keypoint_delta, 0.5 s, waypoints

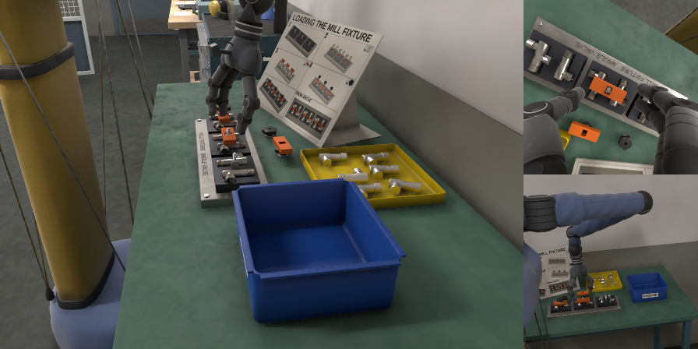R -72 351 933, -23 97 -9, -54 -5 84, 88, tips 0 -56 177, 15 54 178, -15 55 178. Base. Camera 456, 0 47 88, 100 0 0

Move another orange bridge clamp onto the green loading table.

R498504488482499495503497517t500500500i500500500m500500500 B500500500
